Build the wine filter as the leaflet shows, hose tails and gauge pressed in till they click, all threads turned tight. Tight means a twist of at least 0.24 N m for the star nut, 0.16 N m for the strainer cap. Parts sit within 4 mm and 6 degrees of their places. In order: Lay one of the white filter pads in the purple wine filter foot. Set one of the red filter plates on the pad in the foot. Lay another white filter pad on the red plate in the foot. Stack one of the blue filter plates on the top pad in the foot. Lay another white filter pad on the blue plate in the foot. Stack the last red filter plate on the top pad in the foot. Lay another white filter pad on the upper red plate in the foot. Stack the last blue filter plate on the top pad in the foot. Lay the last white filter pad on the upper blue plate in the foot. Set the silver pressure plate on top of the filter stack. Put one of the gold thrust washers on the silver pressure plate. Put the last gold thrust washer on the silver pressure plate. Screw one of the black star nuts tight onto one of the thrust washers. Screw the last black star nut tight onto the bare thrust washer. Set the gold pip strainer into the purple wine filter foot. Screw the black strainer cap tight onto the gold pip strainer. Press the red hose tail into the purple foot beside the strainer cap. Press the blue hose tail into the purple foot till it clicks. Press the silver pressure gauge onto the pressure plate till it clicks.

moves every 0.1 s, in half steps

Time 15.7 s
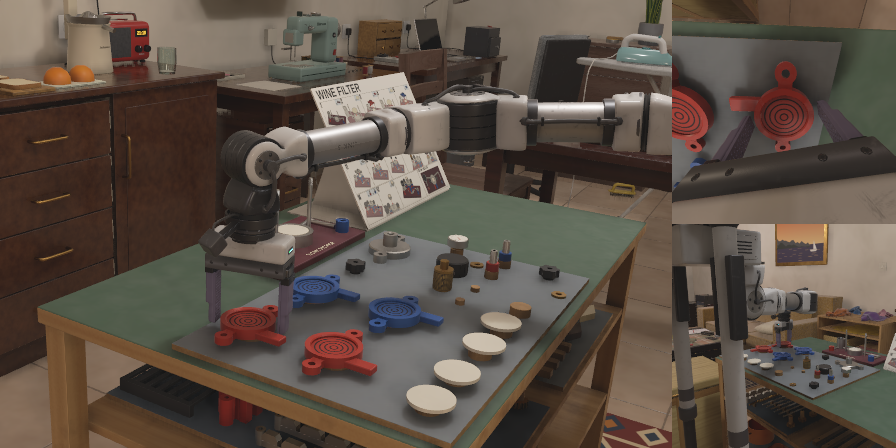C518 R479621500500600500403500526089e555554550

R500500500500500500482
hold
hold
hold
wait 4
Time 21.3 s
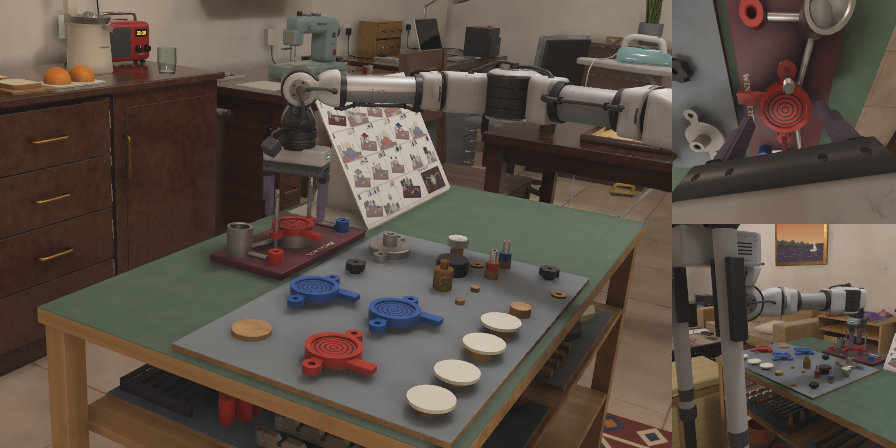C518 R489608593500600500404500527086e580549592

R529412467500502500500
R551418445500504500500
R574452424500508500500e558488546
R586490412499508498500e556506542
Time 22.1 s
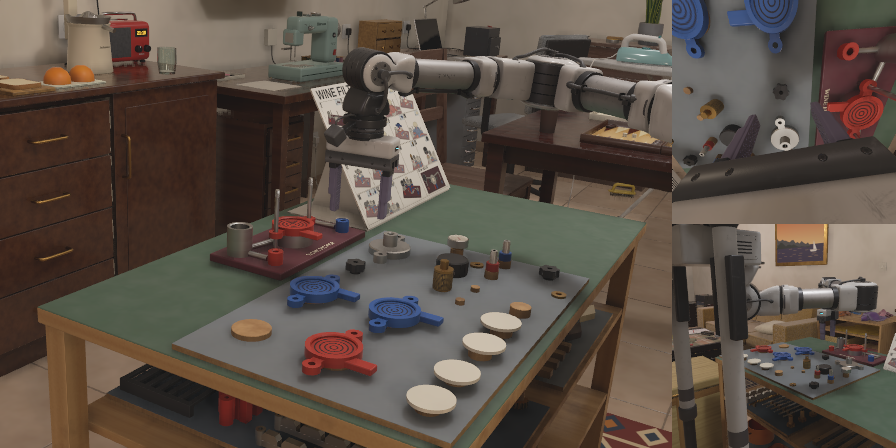C518 R519598563499600501407499536072e598544605

R596522402497510499500
R595522400499508498500e518520509
R593522401499508498500
R593522401499508498500
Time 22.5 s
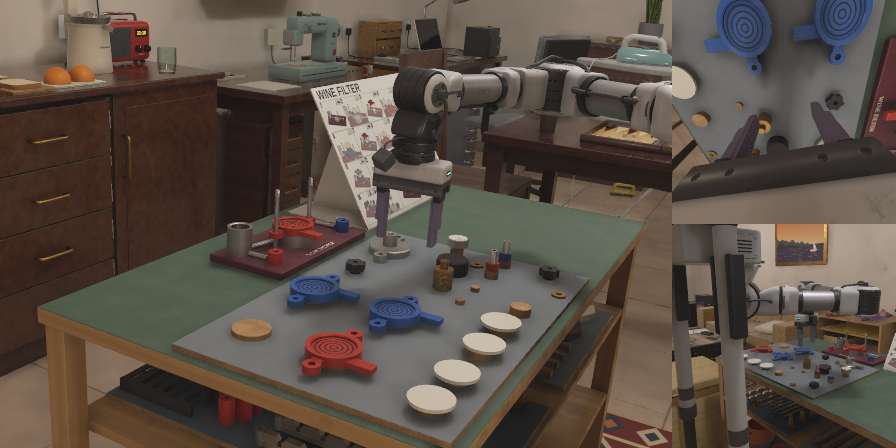C518 R537602543499600501409499541072e602547607

R594522403497510499500
R594522403497510499500
R592522404499510498500
R588520405499508498500
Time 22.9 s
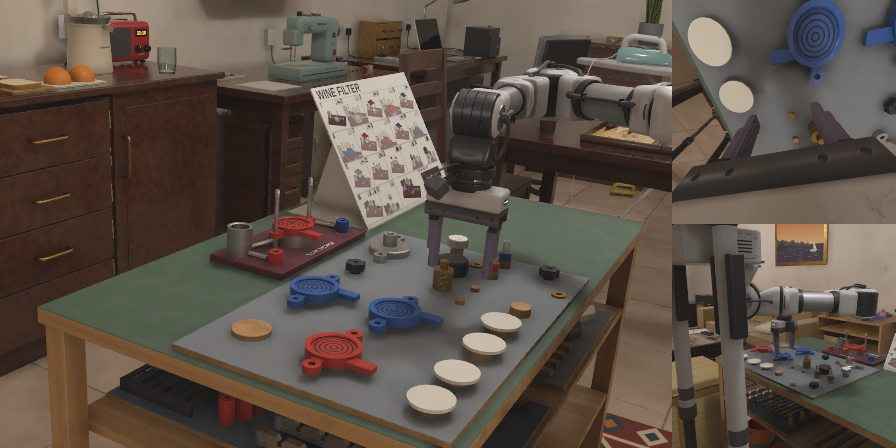C518 R556606524500600501412499547072e599549605

R579522416499506498500e454520471
R567522431500506500500e460526475
R544526456e470524479
R520526477e487518492
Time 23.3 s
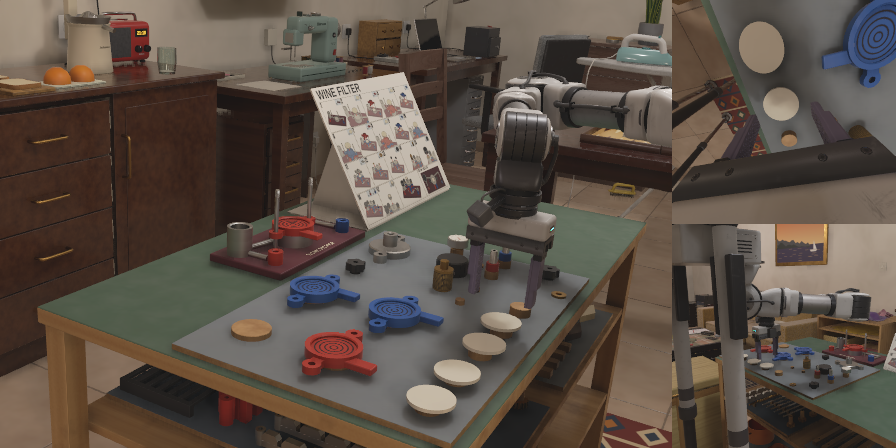C518 R568611512499600501414499550072e591553600

R506524494e497512497
R502514499
R500508500
hold
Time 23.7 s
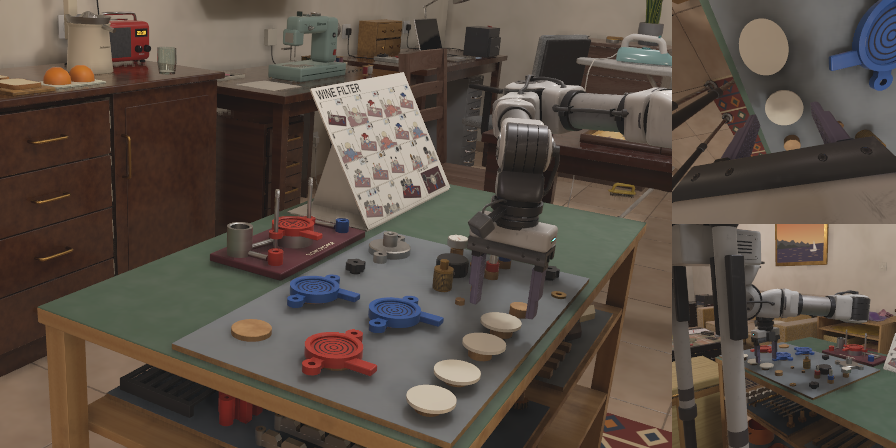C518 R568614512500600501414500550072e590554600

hold
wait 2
R501510502
R501520502
R501526502
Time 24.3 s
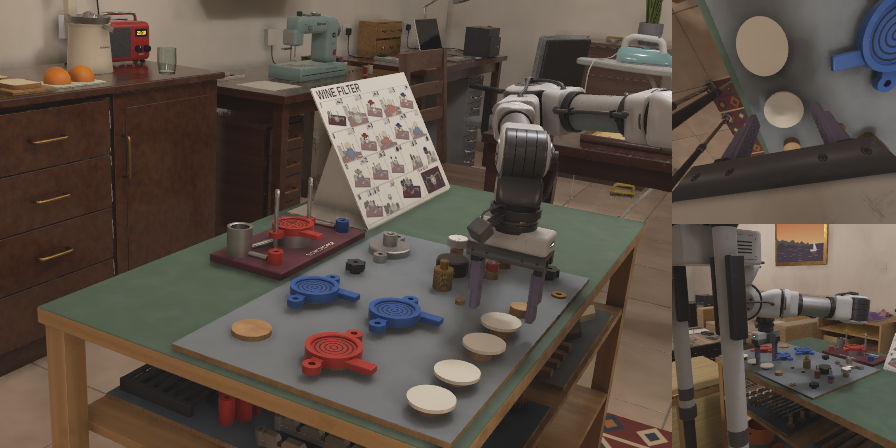C518 R568616512500600500413500550072e591555600

R501524502
R501516502
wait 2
R500500500500500500483
hold
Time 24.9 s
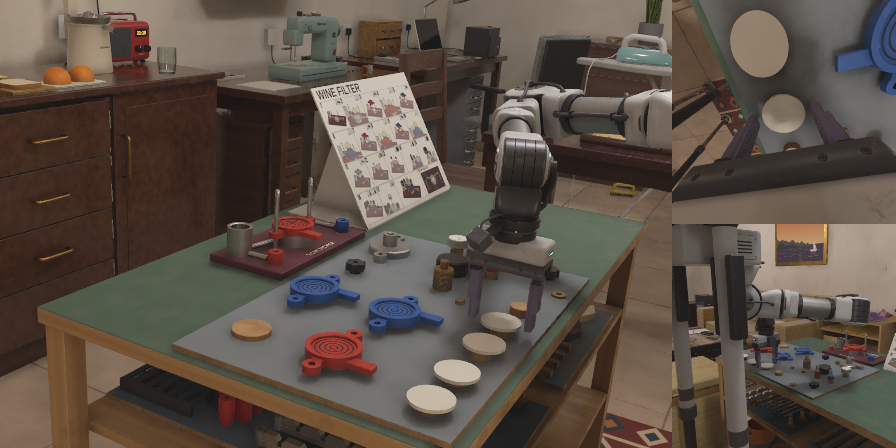C518 R568619512500600500414500550072e591557600

hold
hold
hold
hold
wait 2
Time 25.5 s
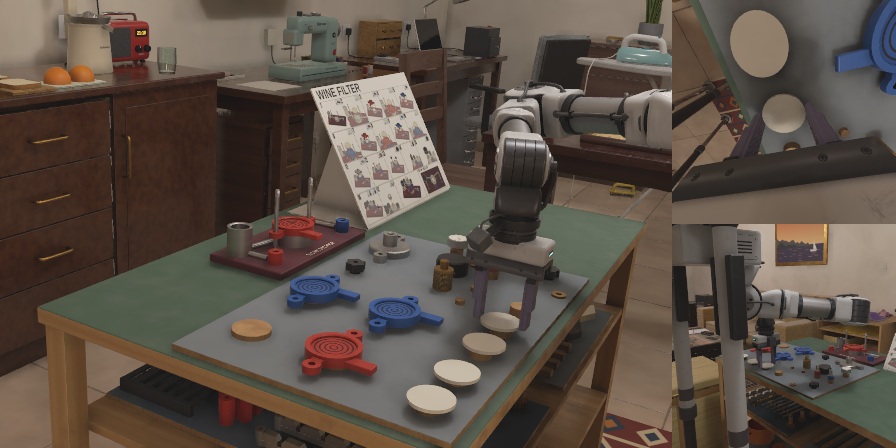C518 R568619512500600500413500550057e591557600

R500488500
R496472501
R484450514
R468438532
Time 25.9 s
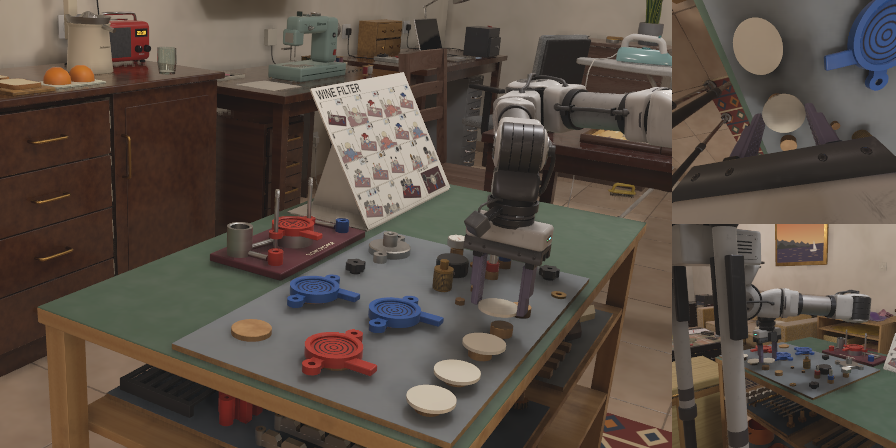C518 R566612514500600500414499550057e591554600

R442444560
R420462582e546482529
R408480596499502498500
R405490600
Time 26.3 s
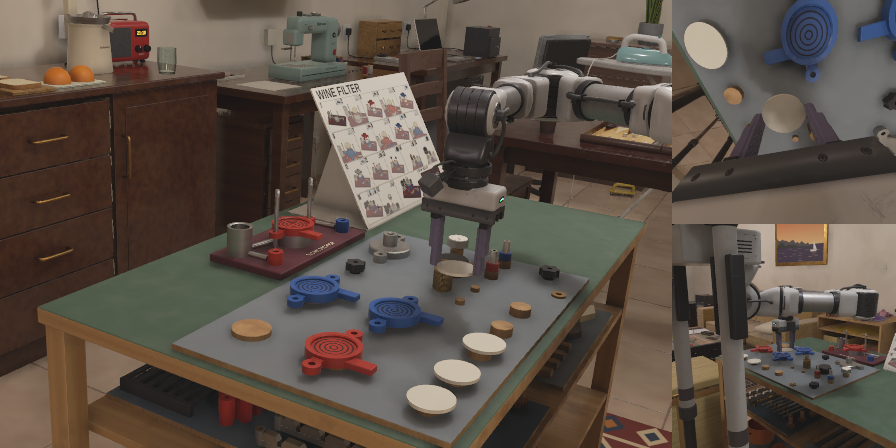C518 R550605530501600500414501551057e599549606

R405496600
R402496598
R402496598501500502500
R403496600
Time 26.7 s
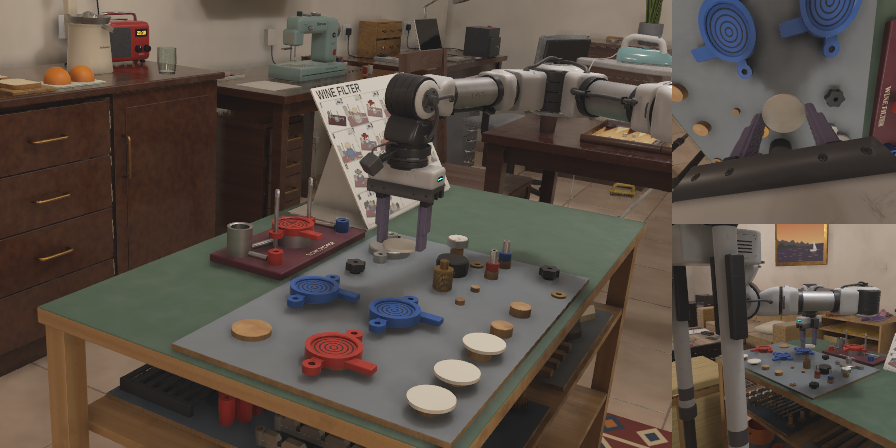C518 R531604550501600500414501551057e602547607

R403496600e485500492
R402496598e475500487
R402498598e463500479
R402496598501500502500
